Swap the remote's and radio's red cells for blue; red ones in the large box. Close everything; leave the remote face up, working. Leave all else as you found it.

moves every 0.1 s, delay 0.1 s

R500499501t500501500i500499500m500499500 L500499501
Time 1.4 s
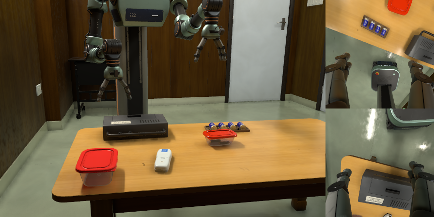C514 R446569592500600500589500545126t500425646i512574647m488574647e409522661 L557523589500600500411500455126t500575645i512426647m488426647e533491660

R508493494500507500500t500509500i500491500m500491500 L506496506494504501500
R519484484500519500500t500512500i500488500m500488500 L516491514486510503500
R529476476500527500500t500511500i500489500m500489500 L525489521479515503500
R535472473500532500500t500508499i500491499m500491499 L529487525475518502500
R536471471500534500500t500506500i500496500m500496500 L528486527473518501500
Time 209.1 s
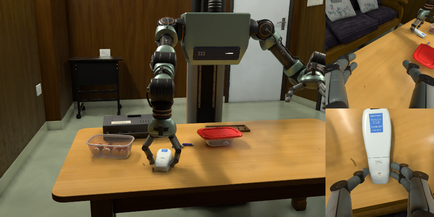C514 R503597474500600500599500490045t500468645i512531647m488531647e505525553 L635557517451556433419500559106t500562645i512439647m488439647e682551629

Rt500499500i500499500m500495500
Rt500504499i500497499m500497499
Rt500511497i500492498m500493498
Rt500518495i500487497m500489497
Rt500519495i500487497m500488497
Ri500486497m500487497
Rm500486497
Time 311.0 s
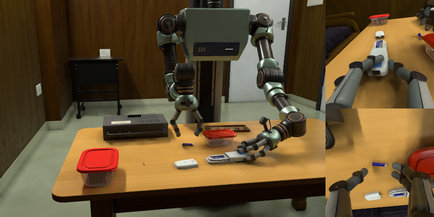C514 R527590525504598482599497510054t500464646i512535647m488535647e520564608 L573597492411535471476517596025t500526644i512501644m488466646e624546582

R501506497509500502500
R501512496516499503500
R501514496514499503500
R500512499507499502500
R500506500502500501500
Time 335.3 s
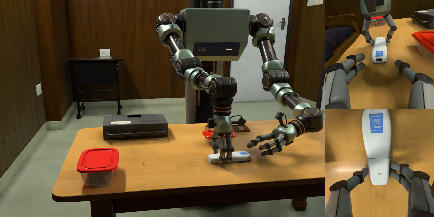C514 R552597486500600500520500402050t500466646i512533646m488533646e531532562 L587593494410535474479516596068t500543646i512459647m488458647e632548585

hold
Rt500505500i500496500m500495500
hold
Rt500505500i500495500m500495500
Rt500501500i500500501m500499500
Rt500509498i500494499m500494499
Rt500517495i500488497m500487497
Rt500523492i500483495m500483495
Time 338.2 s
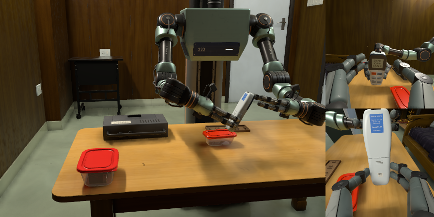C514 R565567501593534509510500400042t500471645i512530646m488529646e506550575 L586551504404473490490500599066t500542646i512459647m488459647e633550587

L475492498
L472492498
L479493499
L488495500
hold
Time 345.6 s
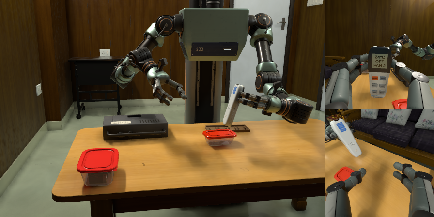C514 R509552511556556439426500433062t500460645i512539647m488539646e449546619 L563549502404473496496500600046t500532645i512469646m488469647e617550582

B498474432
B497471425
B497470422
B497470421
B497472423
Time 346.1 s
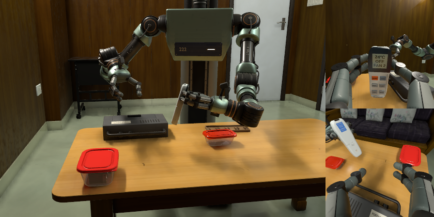C514 R462552530539556427411500453062t500460645i512539647m488539646e431546652 L512548509406473521521500598046t500532645i512469646m488469647e584550572

B497475431
B498477439
B498482452
B499487465
B500493480
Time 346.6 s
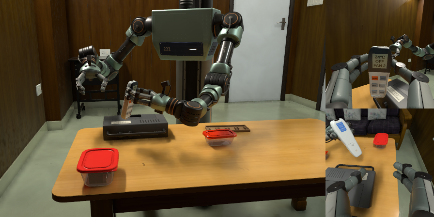C514 R427552556522556420404500473062t500460645i512539647m488539646e424546678 L471549524412474540542500591046t500532645i512469646m488469647e558550570

hold
hold
R501499500
hold
hold
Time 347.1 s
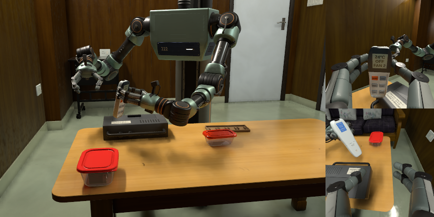C514 R424552559520556420403500476062t500460645i512539647m488539646e424546680 L468548526413473542544500590046t500532645i512469646m488469647e556550570

L510509492486499492500
L520519484472498484500
L526524478465499479500
L524524479465501479500
L522523479465504479500t500478494m500518495
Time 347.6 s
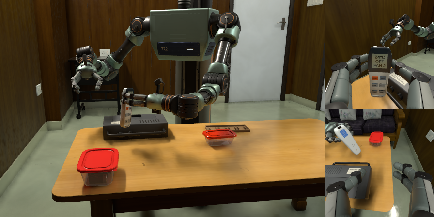C514 R424552559520556420403500476062t500460645i512539647m488539646e424546680 L475557519411509544545523586046t500532645i512469646m488469647e562548565

L522524480466506479500
L522524480467509479500
L522525481468512478500
L521524481469514477500
L521525481471516476500
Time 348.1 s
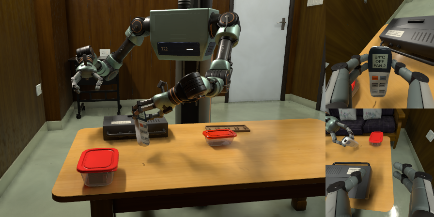C514 R424552559520556420403500476062t500460645i512539647m488539646e424546680 L486572509431564535570546555046t500532645i512469646m488469646e559543560

L521525481473518476500
L521525481475519475500
L520526481476521473500
L519526482479521473500
L517525485483519475500
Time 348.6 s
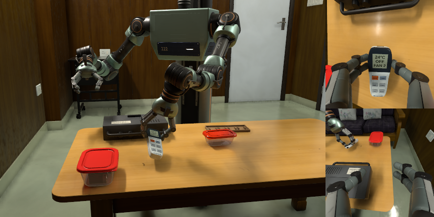C514 R424552559520556420403500476062t500460645i512539647m488539646e424546680 L498586498475596514597524509046t500532645i512469646m488469646e549538560

L513523488487515480500
L507519494493509488500
L503515498
L501508500
L501503501
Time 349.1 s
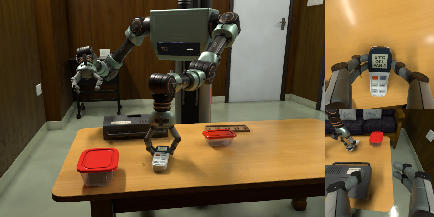C514 R424552559520556420403500476062t500460645i512539647m488539646e424546680 L503597493500600502599500489046t500532645i512469646m488469646e545535560

L501500501
hold
Lt500483496i500513497m500513497
Lt500494499i500505499m500505499
Lt500501500i500499500m500499500
Lt500502500i500498500m500498500
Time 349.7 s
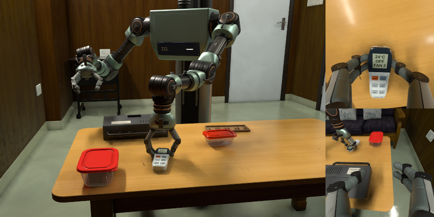C514 R424552559520556420403500476062t500460645i512539647m488539646e424546680 L503597493500600501599500490048t500533645i512468646m488468646e545535560

Lt500503500i500497500m500497500
Lt500504500i500496500m500496500
Lt500509500i500491500m500491500
Lt500507500
hold
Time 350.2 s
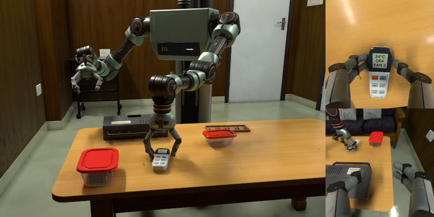C514 R424552559520556420403500476062t500460645i512539647m488539646e424546680 L503597493500600501599500490064t500541645i512460647m488460647e545535560

L501499500499500500500m500498500
L501498500
L500497501
L500493501
L501485501
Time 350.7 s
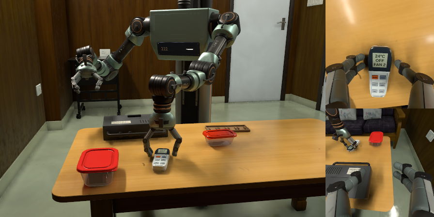C514 R424552559520556420403500476062t500460645i512539647m488539646e424546680 L503596493500600501599500490067t500543645i512458646m488458647e545536561

L502475502
L504465508498500501500
L507459515497500503500
L510456519496500503500
L511458519495500503500
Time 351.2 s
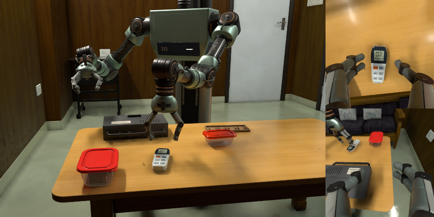C514 R424552559520556420403500476062t500460645i512539647m488539646e424546680 L505579498497600496599503490067t500543645i512458646m488458647e546542566

L507473513
hold
L501499501
hold
hold
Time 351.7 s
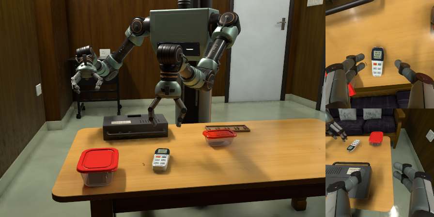C514 R424552559520556420403500476062t500460645i512539647m488539646e424546680 L507572501495600494599504489067t500543645i512458646m488458647e546544569

hold
L501499500
hold
hold
hold
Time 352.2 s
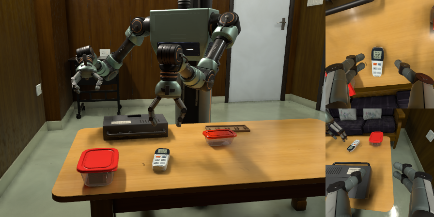C514 R424552559520556420403500476062t500460645i512539647m488539646e424546680 L507572501495600494599504489067t500543645i512458646m488458647e546544569

hold
hold
hold
hold
hold
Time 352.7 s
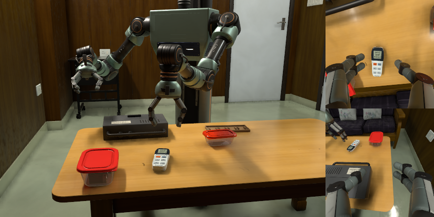C514 R424552559520556420403500476062t500460645i512539647m488539646e424546680 L507572501495600494599504489067t500543645i512458646m488458647e546544569

done
